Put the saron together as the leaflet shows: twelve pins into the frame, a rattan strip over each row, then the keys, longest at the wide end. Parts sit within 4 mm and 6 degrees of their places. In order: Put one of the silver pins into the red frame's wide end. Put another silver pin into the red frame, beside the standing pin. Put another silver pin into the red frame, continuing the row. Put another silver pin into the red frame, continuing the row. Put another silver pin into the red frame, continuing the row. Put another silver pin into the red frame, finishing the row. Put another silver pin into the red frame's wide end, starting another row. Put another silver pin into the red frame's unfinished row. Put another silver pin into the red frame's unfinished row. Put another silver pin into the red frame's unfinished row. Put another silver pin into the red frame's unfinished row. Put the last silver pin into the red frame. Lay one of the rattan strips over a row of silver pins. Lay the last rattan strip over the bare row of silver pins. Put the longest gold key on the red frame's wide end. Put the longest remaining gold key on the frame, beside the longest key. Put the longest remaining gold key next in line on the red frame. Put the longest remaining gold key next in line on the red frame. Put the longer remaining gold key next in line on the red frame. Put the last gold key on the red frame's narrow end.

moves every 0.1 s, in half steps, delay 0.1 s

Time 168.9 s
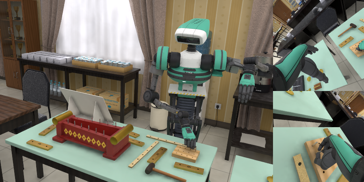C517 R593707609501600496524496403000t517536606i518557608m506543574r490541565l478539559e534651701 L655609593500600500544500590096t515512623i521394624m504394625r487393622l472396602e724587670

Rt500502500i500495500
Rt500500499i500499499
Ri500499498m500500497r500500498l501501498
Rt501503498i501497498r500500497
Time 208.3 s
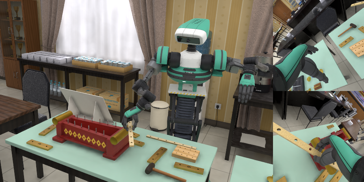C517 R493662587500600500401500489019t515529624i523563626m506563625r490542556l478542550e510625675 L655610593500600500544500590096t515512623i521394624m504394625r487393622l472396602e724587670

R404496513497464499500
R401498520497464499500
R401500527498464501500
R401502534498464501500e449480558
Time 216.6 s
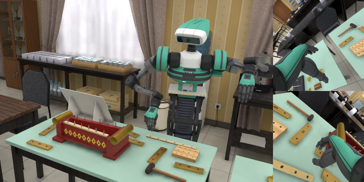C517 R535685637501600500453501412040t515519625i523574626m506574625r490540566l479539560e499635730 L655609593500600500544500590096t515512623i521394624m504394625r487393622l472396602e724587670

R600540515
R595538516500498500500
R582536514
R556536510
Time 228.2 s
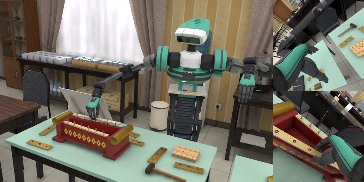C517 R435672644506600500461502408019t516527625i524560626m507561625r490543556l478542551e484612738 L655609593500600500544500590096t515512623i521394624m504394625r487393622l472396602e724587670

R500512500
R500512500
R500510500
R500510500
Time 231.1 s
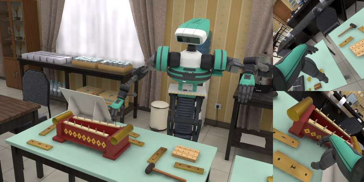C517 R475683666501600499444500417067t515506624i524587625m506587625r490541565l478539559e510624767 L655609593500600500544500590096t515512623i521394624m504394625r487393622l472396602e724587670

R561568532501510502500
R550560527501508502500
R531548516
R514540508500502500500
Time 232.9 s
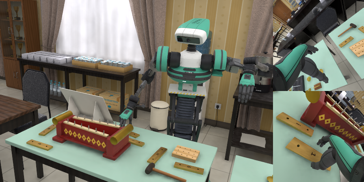C517 R488705673500600500439500420067t515506624i524587625m506587625r490540566l478539559e530632770 L655609593500600500544500590096t515512623i521394624m504394625r487393622l472396602e724587670

R502510499
R502508499
R500508500
R500510500
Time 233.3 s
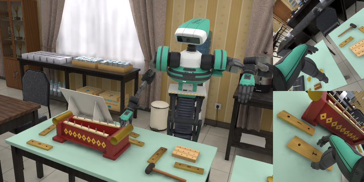C517 R489707673500600500440500420067t515506624i524587625m506587625r490540566l478539559e530633769 L655609593500600500544500590096t515512623i521394624m504394625r487393622l472396602e724587670

R500512500
R500510500
R500508500
R500508500
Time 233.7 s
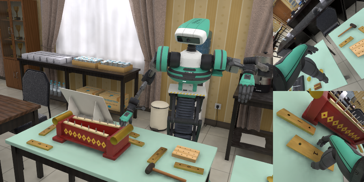C517 R489709673500600500440500420067t515506624i524587625m506587625r490540566l478539559e530634769 L655609593500600500544500590096t515512623i521394624m504394625r487393622l472396602e724587670

R500508500
R500506500e494500499
R500506500
R500506500
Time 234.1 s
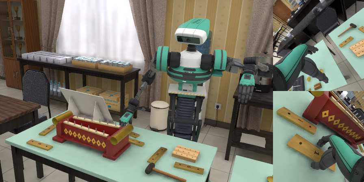C517 R489711673500600500440500420067t515506624i524587625m506587625r490540566l478539559e530634768 L655609593500600500544500590096t515512623i521394624m504394625r487393622l472396602e724587670

R500500500
Rt501501500
Rt501501500
hold
hold
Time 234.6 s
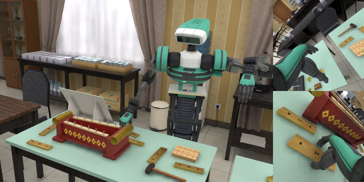C517 R489711673500600500440500420067t515506624i524587625m506587625r490540566l478539559e530634768 L655609593500600500544500590096t515512623i521394624m504394625r487393622l472396602e724587670

hold
Rt500506500i500495500m500495500
hold
Ri500495500m500495500
Rt500505500i500495500m500495500
Rt500505500i500495500m500495500
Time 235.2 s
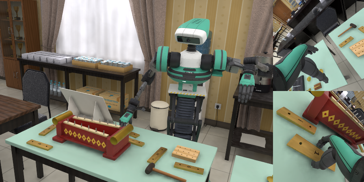C517 R489711673500600500440500420058t515510624i524583625m506583625r490540566l478539559e530634768 L655609593500600500544500590096t515512623i521394624m504394625r487393622l472396602e724587670

R498500501i500495500m500495500
Rt500505500i500495500m500495500
R500500500t500499500i500495500m500495500
Rt500499500i500495500m500495500
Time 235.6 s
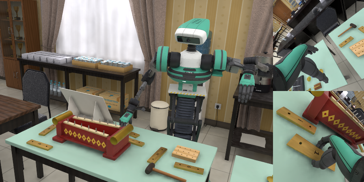C517 R489711673500600500440500420049t515513624i524577625m506577625r490540566l478539559e530634768 L655609593500600500544500590096t515512623i521394624m504394625r487393622l472396602e724587670

Rt500506500i500497500m500498500
Rt501522497i499492499m500492498r500501498l501500499
Rt503536491i498485496m500486495r500500497l501500497
Rt503540489i498482495m499483494
Rt503540488i498479494m499480493r500500497
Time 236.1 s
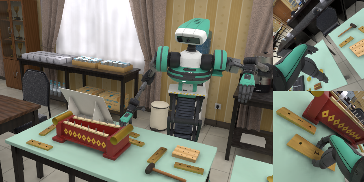C517 R489711673500600500440500420045t515515624i524574626m506574625r490540564l479540558e530634768 L655609593500600500544500590096t515512623i521394624m504394625r487393622l472396602e724587670

Rr500500497l501500498
Rl501501498
Rr500500497l500501498
R500492500
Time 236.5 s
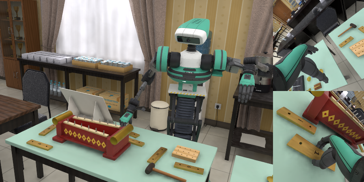C517 R489711673500600500440500420044t515515624i523574625m506574625r491540560l479540555e530634768 L655609593500600500544500590096t515512623i521394624m504394625r487393622l472396602e724587670

R500476500r500501497l500500498
R497454495500504500500
R493432488500510500500t504540487l500501498
R487412480500518500500r499501499
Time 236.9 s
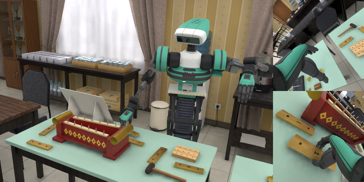C517 R488705673500600501438501422044t515515625i523574625m506574625r491541557l479540552e530633769 L654609593500600500544500590096t515512623i521394624m504394625r487393622l472396602e724587670

R481402470498528501500
R476400463498534501500
R475402461500536500500r500501499
R475402461500536500500
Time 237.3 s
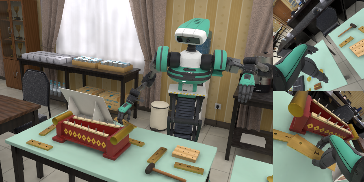C517 R484687667500600500423500436044t515515624i523574625m506574625r490542557l478541552e531637765 L655609593500600500544500590096t515512623i521394624m504394625r487393622l472396602e724587670

R475406461500536500500
R474412459500536500500e460530414
R472422456500536500500e454524408
R470436453500536500500e457518402
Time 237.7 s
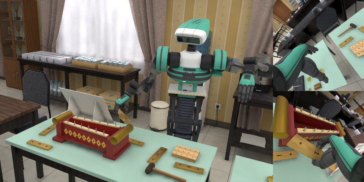C517 R479669658500600500409500459044t515515624i523574625m506574625r490542556l478542551e526645749 L654609593500600500544500590096t515512623i521394624m504394625r487393622l472396602e724587670

R469450451500536500500e460512400
R468462447500536500500e466504401
R467476445500536500500e472498404
R464486443500536500500
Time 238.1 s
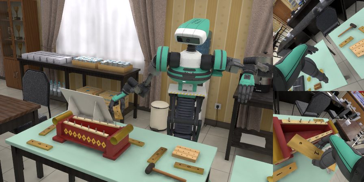C517 R471661647500600500401500485044t515515624i523574625m506574625r490542556l478542551e518648729 L654609593500600500544500590096t515512623i521394624m504394625r487393622l472396602e724587670

R464492443500536500500
R464492443500536500500
R465492441500536500500
R465492441498536501500
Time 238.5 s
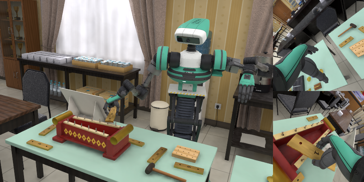C517 R463661635501600501401501512044t515515624i523574625m506574625r490542556l478542551e514646709 L654609593500600500544500590096t515512623i521394624m504394625r487393622l472396602e724587670

R465492441498536501500
R466494446498534501500
R469498451498530501500
R478506462498522501500
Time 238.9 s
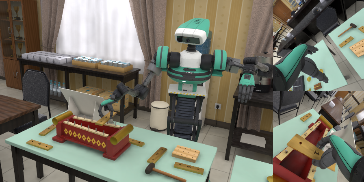C517 R455661623501600501407500538044t515515624i523574625m506574625r490542556l478542551e513638690 L654609593500600500544500590096t515512623i521394624m504394625r487393622l472396602e724587670

R488516477498512501500
R497518492498506501500
hold
hold
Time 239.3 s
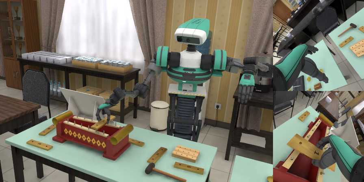C517 R453666619500600501411500546044t515515624i523574625m506574625r490542556l478542551e513634682 L654610593500600500544500590096t515512623i521394624m504394625r487393622l472396602e724587670

hold
hold
hold
R501490502
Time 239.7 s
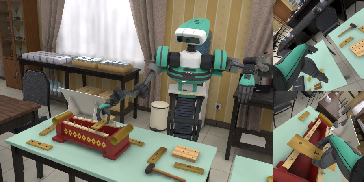C517 R453666619500600500411500546044t515515624i523574625m506574625r490542556l478542551e514634682 L654609593500600500544500590096t515512623i521394624m504394625r487393622l472396602e724587670

hold
hold
hold
R515494498
R528496492498498501500t502540487r500501500
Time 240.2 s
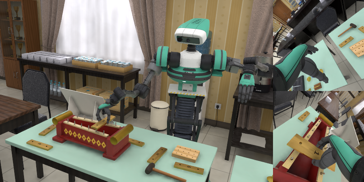C517 R453665619500600500411500546044t515515624i523574625m506574625r490542556l478542551e514634683 L654609593500600500544500590096t515512623i521394624m504394625r487393622l472396602e724587670

R539498490
R542498488498498501500
R539498490
R531496492499498498500
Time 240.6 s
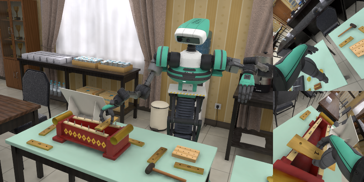C517 R460666617499600499411500545044t514515624i523574625m506574625r490543556l478542551e517636683 L654610593500600500544500590096t515512623i521394624m504394625r487393622l472396602e724587670

R517494497
hold
hold
hold
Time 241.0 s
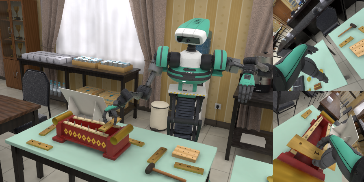C517 R464667615500600499410500544044t514515624i523574625m506574625r490543556l478542551e519637682 L654610593500600500544500590096t515512623i521394624m504394625r487393622l472396602e724587670

R503494501498502501500
R500496500
R500498500498502501500
R500498500498502501500
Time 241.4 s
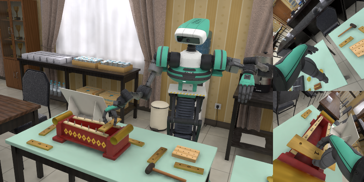C517 R463668615500600499411500545044t514515624i523574625m506574625r490543556l478542551e519637682 L654610593500600500544500590096t515512623i521394624m504394625r487393622l472396602e724587670

R501498502
R501498502
hold
R503496501
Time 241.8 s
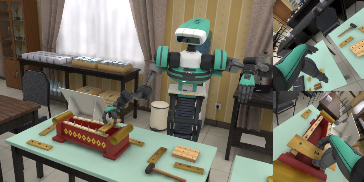C517 R463669615499600498411500546044t514515624i523574625m506574625r490543556l478542551e519637682 L654610593500600500544500590096t515512623i521394624m504394625r487393622l472396602e724587670

R503498501t505540488i498480495
R501500502
R501498502
R501500502
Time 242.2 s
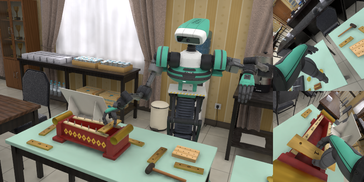C517 R463670615499600498411500545044t515515625i523574625m506574625r490543556l478542551e519637682 L654610593500600500544500590096t515512623i521394624m504394625r487393622l472396602e724587670

R503502501
R501502502
R501500502
R501500502
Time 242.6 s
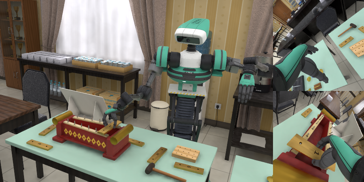C517 R463672615499600498411500546044t515515625i523574625m506574625r490543556l478542551e520638683 L654610593500600500544500590096t515512623i521394624m504394625r487393622l472396602e724587670

R503500501
R501500502
R501500502
R501500502
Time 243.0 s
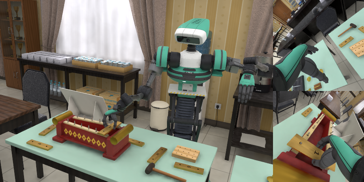C517 R463674615499600498411500545044t515515625i523574625m506574625r490543556l478542551e520638683 L654610593500600500544500590096t515512623i521394624m504394625r487393622l472396602e724587670

R503500501
R501498502
Rt503540487
R500492500
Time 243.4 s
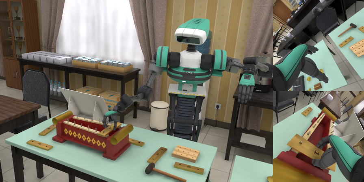C517 R463676615499600498411500545044t515515625i523574625m506574625r490543556l478542551e520638683 L654610593500600500544500590096t515512623i521394624m504394625r487393622l472396602e724587670

hold
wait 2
R501496502t501523496i499488498m500489497
Rt500502500i500499500m500499500
Rt500499500i500501500m500501500
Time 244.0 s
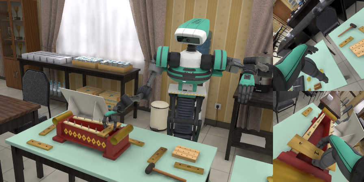C517 R463676615499600498411500546045t515515625i523574626m506574625r490543556l478542551e520638683 L654609593500600500544500590096t515512623i521394624m504394625r487393622l472396602e724587670

R503494501t500499500i500502500m500502500
R503482501t500499500i500502500m500502500e492498503
R504468502500498500500t500498500i500502500m500502500
R510462501500486500500t500494500i500507500m500507500r500498502l500499502
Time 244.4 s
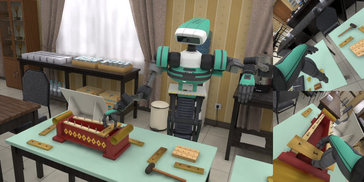C517 R463673615499600498411500545049t515513625i523577626m506577626r490543556l478542551e519638683 L655610593500600500544500590096t515512623i521394624m504394625r487393622l472396602e724587670

R515468498500472500500t500492500i500511500m500510500r500499504l500499503
R519478497502464499500t500495500i500508500r500497505l500499503
R521490496502460499500r500499506l501497503
R523496495500460500500t500501500l501498503
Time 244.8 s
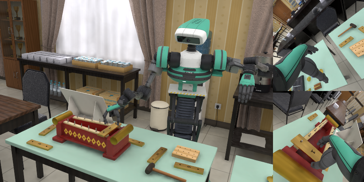C517 R467667614500600498403500526066t515506625i523587626m506586626r490540561l478540554e518640687 L655609593500600500544500590096t515512623i521394624m504394625r487393622l472396602e724587670

R525498494500460500500r500501503l501499503
R526498493500458500500r500500502
R527500495500458500500r500500502l500500502
R528500496500458500500
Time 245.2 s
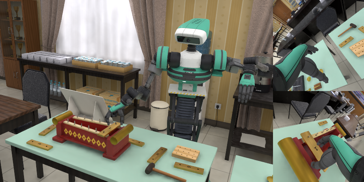C517 R472666613500600498400500495065t515507625i523587626m506587626r490540565l479539558e518643694 L655610593500600500544500590096t515512623i521394624m504394625r487393622l472396602e724587670

R530500495500458500500l500500501
R531498492500460500500l500501501e487504532
R532498491498460501500
R533500493500458500500
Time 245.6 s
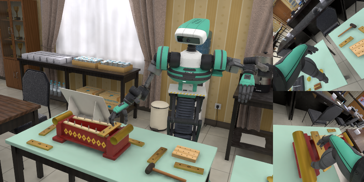C517 R479666611500600499406500465065t515507625i523587626m506587626r490540566l479539559e516644700 L655609593500600500544500590096t515512623i521394624m504394625r487393622l472396602e724587670

R535500492500458500500
R537498491500460500500
R538500493500460500500
R537500491500458500500
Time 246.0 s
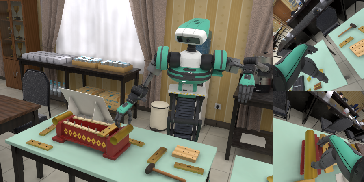C517 R486666610500600499421500439065t515507625i523587626m506587626r490540566l479539560e514645706 L655609593500600500544500590096t515512623i521394624m504394625r487393622l472396602e724587670

R537502491500458500500
R537504491500460500500
R540508491499460498500
R540510491499458498500
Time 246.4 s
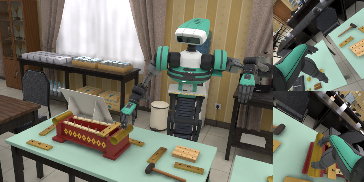C517 R494667608500600500443500418065t515507625i523587626m506587626r490540566l479539560e512644709 L655609593500600500544500590096t515512623i521394624m504394625r487393622l472396602e724587670

R538512493498458501500
R537514491498458501500
R540516491500458500500
R540518491500460500500
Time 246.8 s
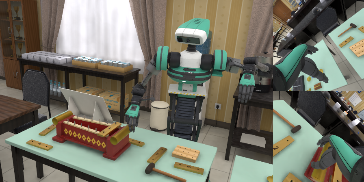C517 R503670606500600500472500404065t515507625i523587626m506587626r490540566l479539560e510644711 L655609593500600500544500590096t515512623i521394624m504394625r487393622l472396602e724587670

R539522490500460500500
R539524490500458500500
R539524490499458498500
R540528491499460498500
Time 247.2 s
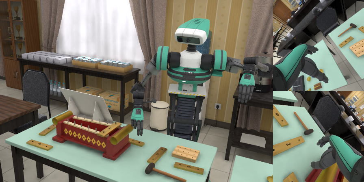C517 R511675604500600500502500400065t515507625i523587626m506587626r490540566l479539560e508642710 L655609593500600500544500590096t515512623i521394624m504394625r487393622l472396602e724587670

R540530491498460501500
R540530491498458501500
R540532491500458500500
R540532489500460500500
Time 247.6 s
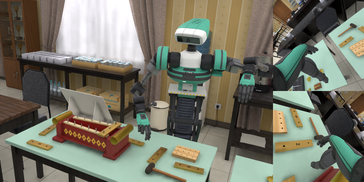C517 R520682602500600500533500405065t515507625i523587626m506587626r490540566l479539560e507641707 L655609593500600500544500590096t515512623i521394624m504394625r487393622l472396602e724587670

R540532489500460500500
R540530491500458500500
R540530491498458501500
R540530491497460499500
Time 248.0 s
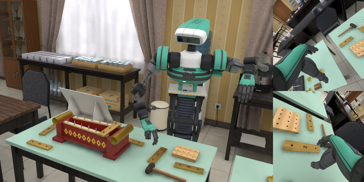C517 R528689599500600500560500420065t515507625i523587626m506587626r490540566l479539560e509640701 L655609593500600500544500590096t515512623i521394624m504394625r487393622l472396602e724587670

R539532490500460500500
R537532491500462500500
R532530491500466500500
R521532496500476500500
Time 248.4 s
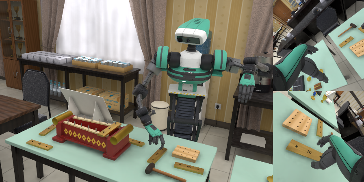C517 R536696597500600500580500440065t515507625i523587626m506587626r490540566l479539560e512639693 L655609593500600500544500590096t515512623i521394624m504394625r487393622l472396602e724587670

R511532498500488500500
R504520500
hold
R500500500498500501500
